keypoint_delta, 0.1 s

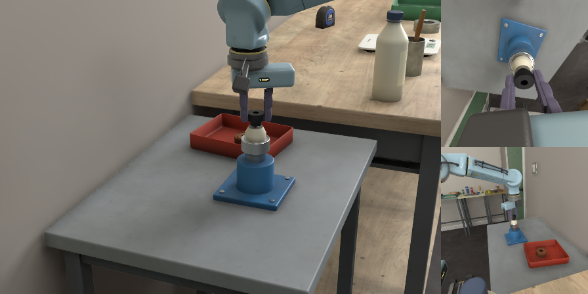R 43 402 1048, 0 100 1, 100 0 7, 28. Camera 555, 0 41 91, 100 1 0

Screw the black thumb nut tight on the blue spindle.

R502499506508500520490500479
